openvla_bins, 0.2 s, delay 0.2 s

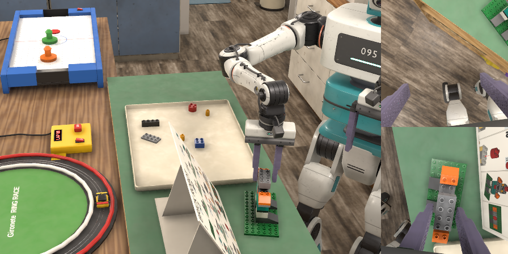R 206 136 1548, -2 86 51, -100 -6 6, 41. L 473 72 1437, -2 86 51, -80 -33 51, 128. Base. Camera 1042, 2 -86 -51

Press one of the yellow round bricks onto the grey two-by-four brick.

119 109 152 128 126 127 60 128 128 128 128 128 128 255 128 128 128
